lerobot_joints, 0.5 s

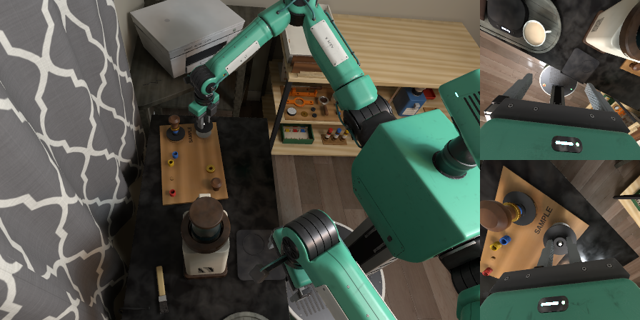R joints -25 116 1 103 -71 61 -108, 490 -551 77, 0 -1 -100, -85 -53 0, 27. L joints 113 29 -88 106 -67 97 -101, 496 70 290, 0 0 -100, 0 -100 0, 110. Torso joints 631. Camera 717 192 1000, -27 -49 -83, -93 35 10
{"right_j1.pos": -25.3, "right_j2.pos": 116.1, "right_j3.pos": 1.5, "right_j4.pos": 103.0, "right_j5.pos": -70.9, "right_j6.pos": 60.7, "right_j7.pos": -107.6, "right_grip.pos": 24, "left_j1.pos": 112.7, "left_j2.pos": 29.2, "left_j3.pos": -88.2, "left_j4.pos": 106.1, "left_j5.pos": -67.3, "left_j6.pos": 96.6, "left_j7.pos": -101.5, "left_grip.pos": 100, "t1.pos": 630.7}

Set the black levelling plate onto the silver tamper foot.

{"right_j1.pos": -31.2, "right_j2.pos": 115.6, "right_j3.pos": 2.9, "right_j4.pos": 102.6, "right_j5.pos": -72.9, "right_j6.pos": 56.4, "right_j7.pos": -106.6, "right_grip.pos": 18, "left_j1.pos": 112.7, "left_j2.pos": 29.3, "left_j3.pos": -88.2, "left_j4.pos": 106.2, "left_j5.pos": -67.3, "left_j6.pos": 96.6, "left_j7.pos": -101.5, "left_grip.pos": 100, "t1.pos": 630.8}
